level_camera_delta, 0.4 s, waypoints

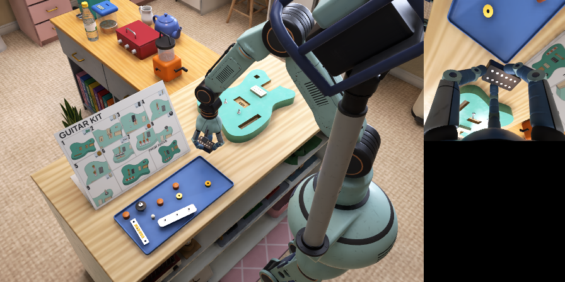R 0 995 899, -1 100 0, -79 0 61, 37, tips 0 -24 146, 24 14 146, -24 13 146. Base. Camera 1105, 1 74 68, 100 -1 0

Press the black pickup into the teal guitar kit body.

R550490590501508499486t500517492i474488487m526487487 B499500500
